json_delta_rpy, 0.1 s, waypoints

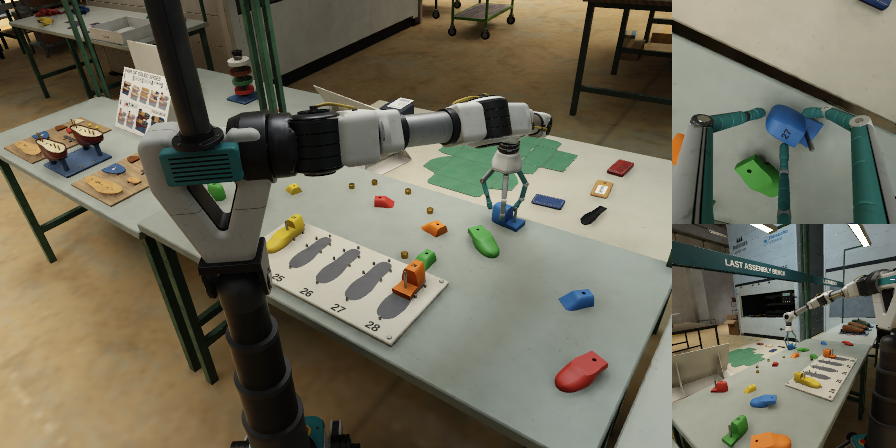R 465 -710 39, -1 0 -100, -73 -69 0, 65, tips 0 -39 199, 34 20 199, -34 20 199. Base. Camera -862 -276 954, 82 4 -57, -1 -100 -10

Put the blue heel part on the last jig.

{"arm": {"position": {"x": 0.4, "y": 0.3, "z": -10.2}, "rotation": {"roll": -0.6, "pitch": -0.3, "yaw": 0.1}, "grip": 0.28, "thumb": {"thumb_x": 0.0, "thumb_y": 10.2, "thumb_z": 0.6}, "index": {"index_x": -8.6, "index_y": -5.0, "index_z": 0.6}, "middle": {"middle_x": 8.6, "middle_y": -5.0, "middle_z": 0.6}}, "base": {"forward": 0.1, "left": 0.2, "turn_left": 0.0}}
